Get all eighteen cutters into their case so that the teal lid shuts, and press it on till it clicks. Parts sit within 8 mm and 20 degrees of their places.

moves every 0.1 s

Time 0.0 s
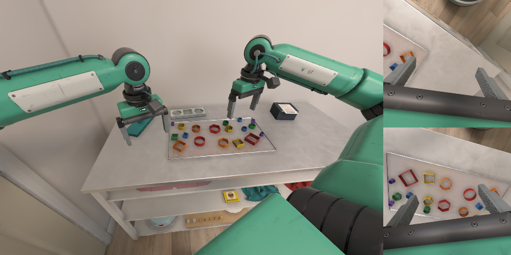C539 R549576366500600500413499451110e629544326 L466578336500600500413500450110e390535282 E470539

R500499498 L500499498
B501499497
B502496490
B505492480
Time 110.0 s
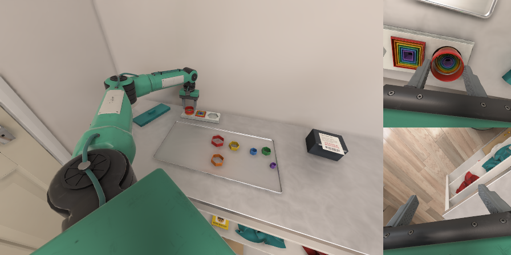C541 R644574210499600500434499575110e621543123 L498627442500600500404500526059e433562375 E548541

L500504499
L500504499
L500504499
L500504499
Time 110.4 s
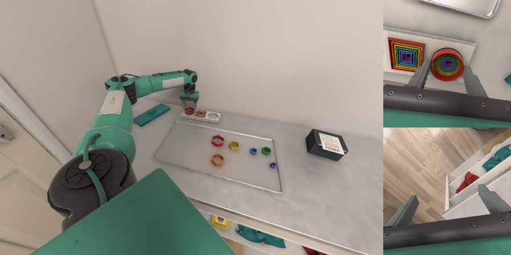C541 R644574210499600500434499575110e621543123 L498629442500600500404500526059e433562375 E548541

L500504499
L500504499
L499504499
L499504499
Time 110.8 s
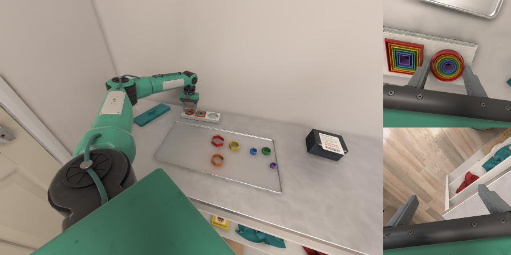C541 R644574210499600500434499575110e621543123 L498631442500600500404500526059e433563375 E548541

L499503499
L500501499
hold
hold
L500500499500500500510
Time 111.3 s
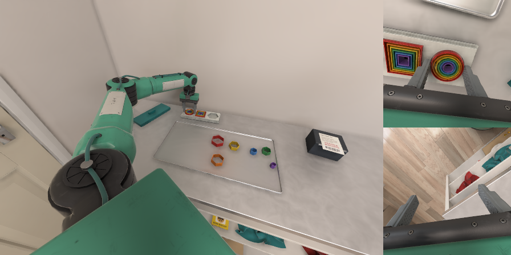C541 R644574210499600500434499575110e621543123 L498632442500600500404500526059e433563375 E548541

L500500499500500500505
hold
hold
L500495499
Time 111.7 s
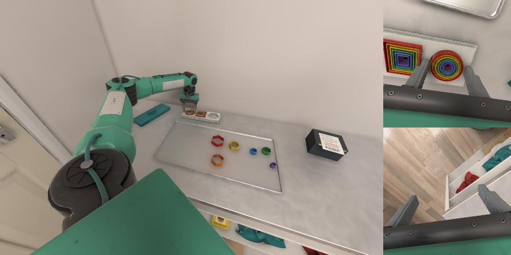C541 R644574210499600500434499575110e621543123 L498632442500600500404500526064e433563375 E548541

L500487499
L505481493500502500500
L516481481500504500500
L526486470500506500468
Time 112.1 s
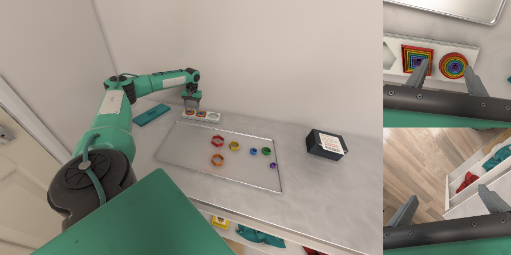C541 R644574210499600500434499575110e621543123 L503625436500600500405500530063e433562375 E548541

L533492463500507500500e505495502
L536497459500508500500
L537499458500509500500
L537499459500509500500
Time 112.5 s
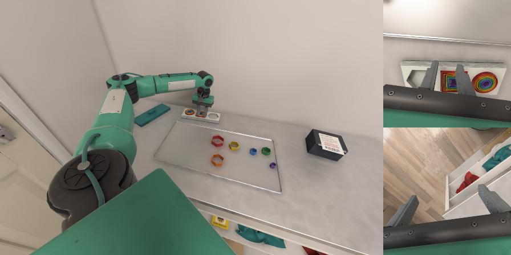C541 R644575210499600500434499575110e621544123 L519624419500600500409500542032e435561376 E548541

L537499459500509500500
L537499458499509500500e521498505
L537499458499509500500
L537499459500509500500
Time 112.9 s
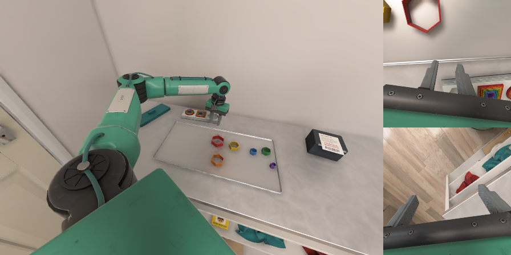C541 R644575210499600500434499575110e621544123 L535624401500600500416500554032e443561378 E548541

L537499459500509499500
L537499459500509499500
L536499459500509500500e536498503
L537499459499509500500
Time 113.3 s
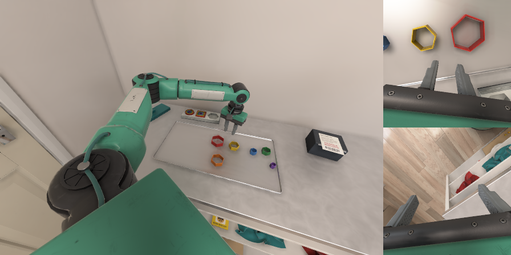C541 R644575210499600500434499575110e621544123 L552624382500600500424500565032e457561379 E548541

L537499459499509500500
L536499459500509500500
L536499459500509499500e541499497
L537499459500509499500
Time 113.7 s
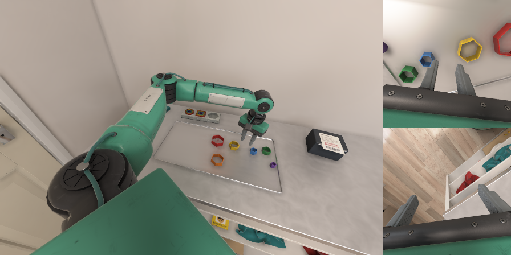C541 R644574210499600500434499575110e621543123 L568623364500600500434500575032e474560379 E548541

L537499459500508500500
L535499460500508500500
L533501462500509499500
L529502467500509499500e536501488
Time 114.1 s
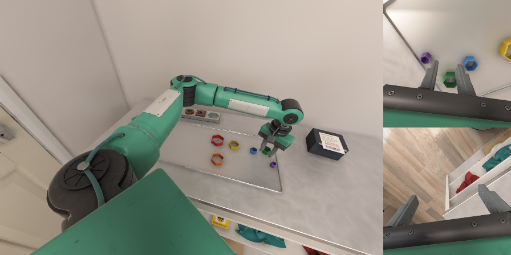C541 R644574210499600500434499575110e621543124 L584623347500600500445500583032e492562374 E548541

L523504474500509500500
L515506483500508500500
L507509491499505499500
L502506497499503499500
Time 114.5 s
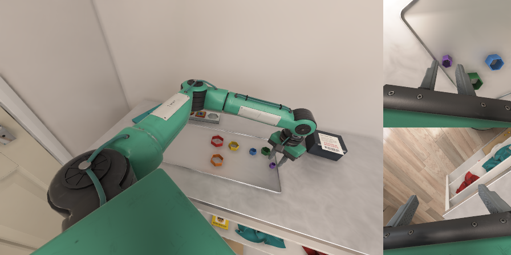C541 R644575210499600500434499575110e620544123 L590628341500600500453500588032e501564371 E548541

hold
hold
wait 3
L498499501
hold
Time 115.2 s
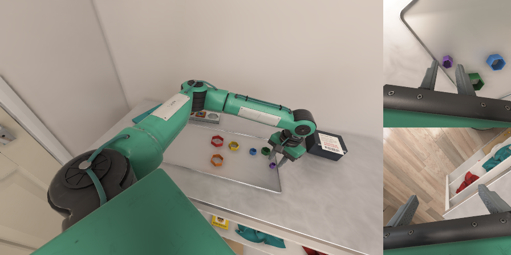C541 R644575210499600500434499575110e620544123 L590628341500600500454500589032e501564371 E548541

hold
hold
L499503501500499500500
L500507501
L500509501
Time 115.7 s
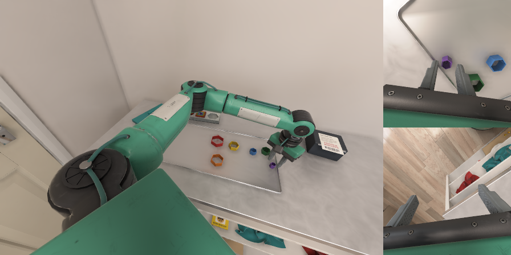C541 R644575210499600500434499575110e621544123 L590629341500600500453500588032e501565371 E548541

L499510500
L499508500
L499504500
L499501500
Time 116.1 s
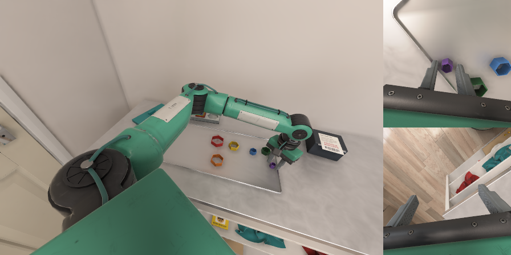C541 R644575210499600500434499575110e620544123 L590633341500600500453500588032e502567370 E548541

hold
L498499500500500500484
hold
hold
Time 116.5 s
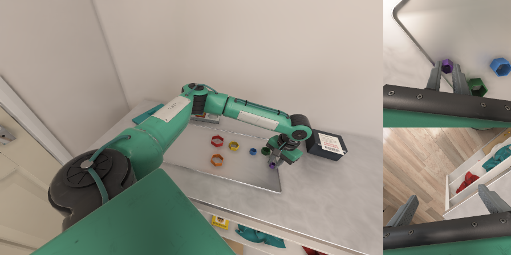C541 R644575210499600500434499575110e620544123 L590633341500600500453500588020e502567370 E548541

hold
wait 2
L499488500
L498477502
L493475509500499500500e492486504
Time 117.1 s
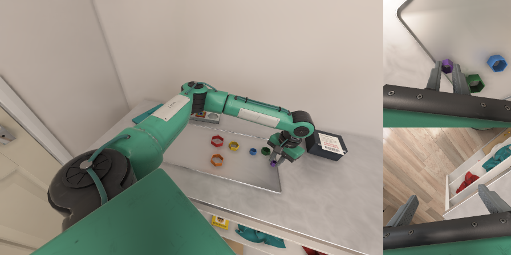C541 R644575210499600500434499575110e620544123 L590628341500600500453500588020e501565371 E548541

L487480519500498500500e484486507
L479486532500497500500
L473493542500496500500
L470497546500496500500
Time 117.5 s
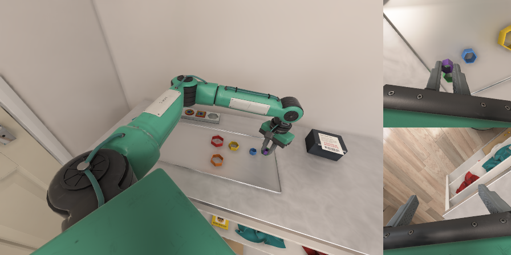C541 R644575210499600500434499575110e620544123 L582622354500600500449500586020e490561375 E548541

L470499546500496500500
L471499546500496500500e469497507
L471499546500496500500
L471499545501497500500
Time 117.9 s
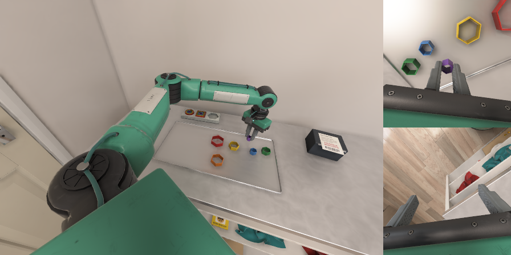C541 R644575210499600500434499575110e621544123 L570622375500600499444501583020e476561378 E548541

L470500545501497500500
L470499545500496500500
L471499546500496500500e479500501
L471499546500496500500e484497501
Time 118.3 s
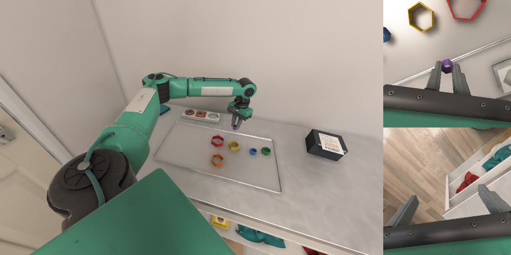C541 R644575210499600500434499575110e621544123 L557622395500600499440501580020e465561379 E548541

L471499545500496500500
L471499545501496500500
L471500545501496500500
L472500543501496500500
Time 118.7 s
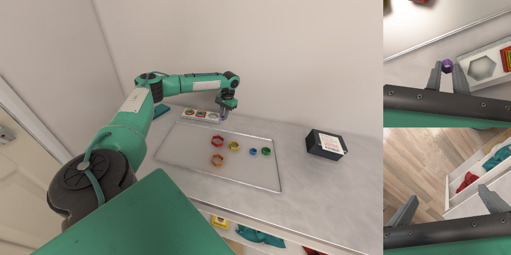C541 R644575210499600500434499575110e621544123 L545622415500600499435501576020e458561379 E548541

L475501539500496500500e499500500
L479503532500497500500e501498500
L484505524501497500500e502500500
L490506514501497501500e504503500
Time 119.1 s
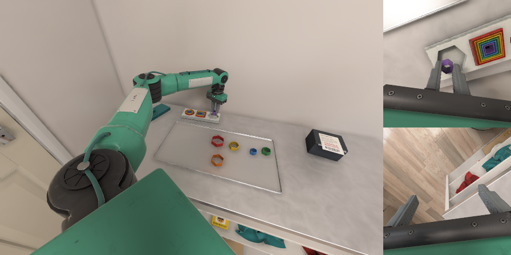C541 R644575210499600500434499575110e621544123 L536624430500600499431501572020e457561379 E548541

Re502499502 L496505506e504504500
L499503501
hold
hold
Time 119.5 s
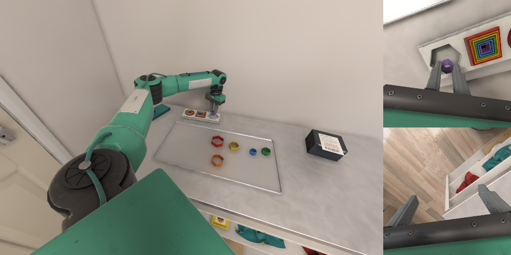C541 R644575210499600500434499575110e621544123 L535626432500600500430500571020e458563379 E548541

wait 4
L500499499
hold
hold
L499499499
hold
L499500499500499499500
L500502498
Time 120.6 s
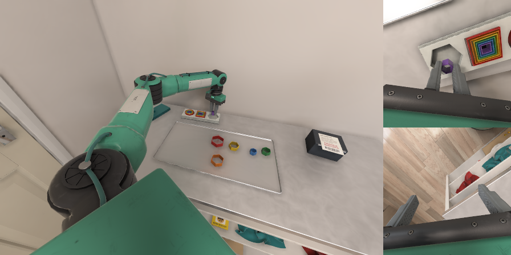C541 R644575210499600500434499575110e621544123 L535626432500600500430500571020e458563379 E548541

L500504498
L500505499
L500505499
L500504499
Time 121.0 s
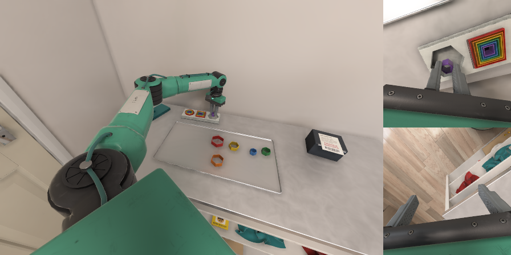C541 R644575210499600500434499575110e621544123 L535629431500600500429501571020e458564379 E548541

L499504499
L499504499
L499504499
L499504500
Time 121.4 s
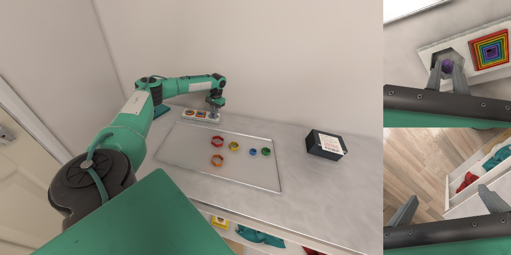C541 R644575210499600500434499575110e621544123 L535631431500600500429501571020e458565379 E548541

L499504500
L500504499
L500503499
hold
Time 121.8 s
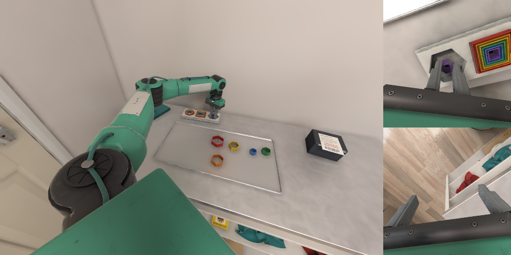C541 R644575210499600500434499575110e621544123 L535633431500600500429500571020e458566379 E548541

hold
hold
L499499499500500500510
L499499499500500500504
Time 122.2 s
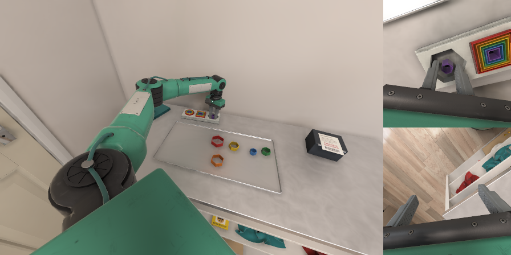C541 R644575210499600500434499575110e621544123 L535633431500600500429501571030e458566379 E548541

hold
hold
L499495500
L499487500
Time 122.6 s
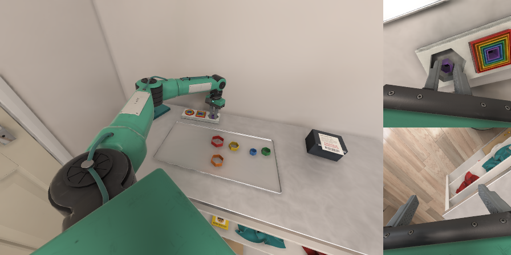C541 R644575210499600500434499575110e621544123 L535632431500600500429500571024e458566379 E548541

L502481494500501500500
L509480482500503500500
L516484470500505500516
Re501499502 L521491461500506500500e504494500
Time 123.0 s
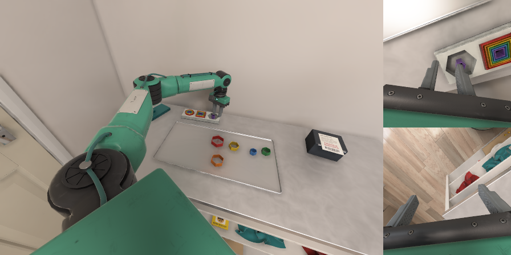C541 R644575210499600500434499575110e621544123 L540625422500600500433500575040e457563379 E548541

L524496456500507500500e508495501
L526498454500508500500e510500500
L525499454500508500500e512502500
L525499454500508500500e515501500
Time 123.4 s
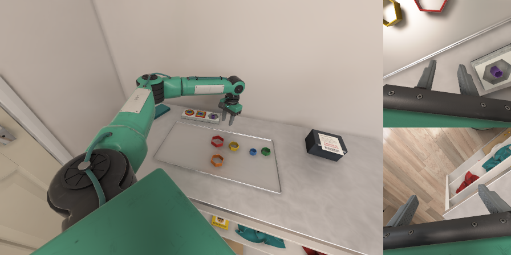C541 R644575210499600500434499575110e621545123 L552624402500600501442500582040e460562379 E548541

L525500454499508500500e520500500
L526499454499507500500e522499500
Re500496501 L525499454500507500500
L525499454500508500500
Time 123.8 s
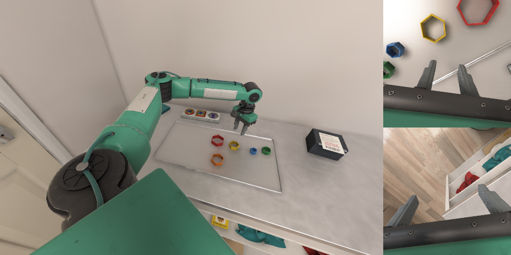C541 R644575210499600500434499575110e621544123 L563623382500600501452499588040e468561379 E548541

L524499455499508500500
L522502458499508500500
L520502464500508499500
L516505472500508499500
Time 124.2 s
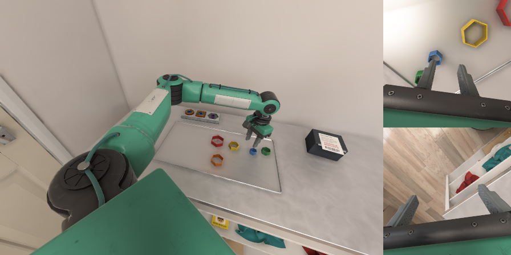C541 R644575210499600500434499575110e621544123 L573625364500600500464500593040e479562378 E548541

L510507480500507500500
L504508490500504500500
L500506497500502500500
hold
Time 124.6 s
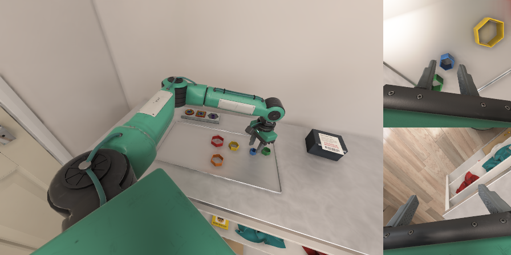C541 R644575210499600500434499575110e621544123 L575628360500600500469500595040e483564377 E548541

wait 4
L499499501
hold
hold
hold
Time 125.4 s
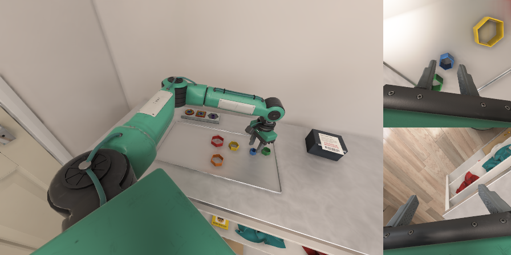C541 R644575210499600500434499575110e621544123 L575628361500600500469500595040e483564377 E548541

L499503500
L499507500
L499510500
L499510500
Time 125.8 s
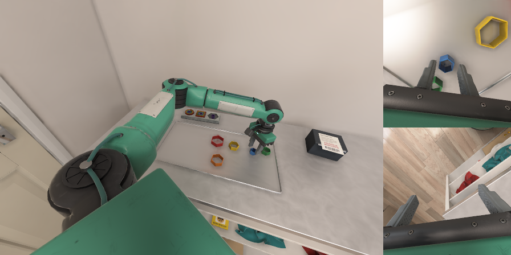C541 R644575210499600500434499575110e621544123 L575631361500600500469500595040e483565377 E548541

L499508499
L499505499
hold
hold
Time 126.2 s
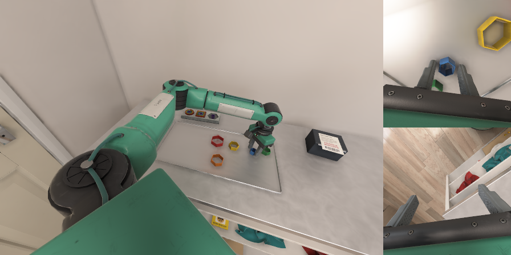C541 R644575210499600500434499575110e621544123 L575633361500600500469500595040e484567376 E548541

L499499500500500499484
hold
hold
hold
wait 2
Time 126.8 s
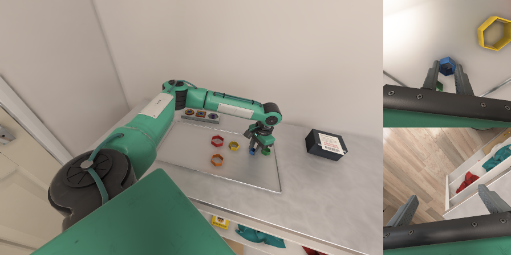C541 R644575210499600500434499575110e621544123 L575633361500600500469500595028e483567377 E548541

L499487500
L498476502
L493475509500498500500e494486502
L488480519499496501500
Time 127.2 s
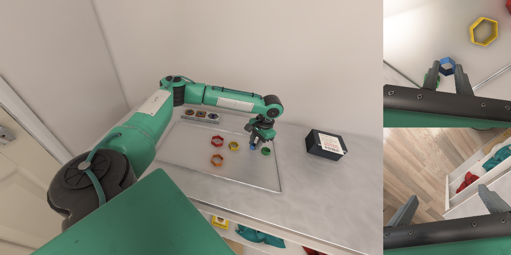C541 R644575210499600500434499575110e621544123 L573625364500600500467500594028e482563377 E548541

L481486532499494500500
L475493542500493500500
L472497546500493500500
L472498546500493500500e476497503
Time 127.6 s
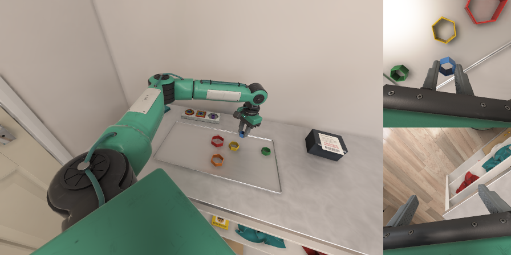C541 R644575210499600500434499575110e621544123 L563622382500600499458501591028e471562379 E548541

L472499546501492500500
L472499546501492500500
L472500546500492500500
L472500546500493500500
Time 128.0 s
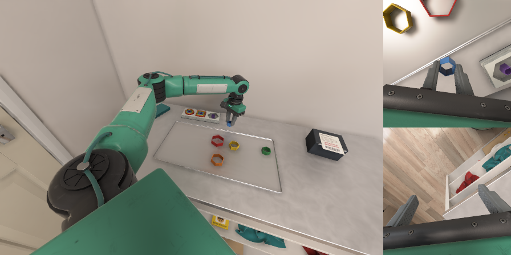C541 R644574210499600500434499575110e621543123 L551622402500600499447501585028e462561379 E548541

L473499546501493500500e490498500
L473499545501492500500e493497500
L475499543501492500500
L476501540500493500500
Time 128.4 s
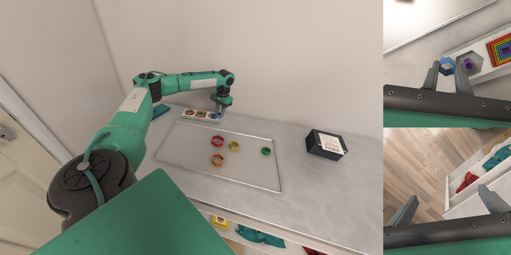C541 R644575210499600500434499575110e621544123 L541622422500600500438501578028e458561379 E548541

L480503533500493500500
L485505524501492500500
L491506513501494500500
L496506505501497500500
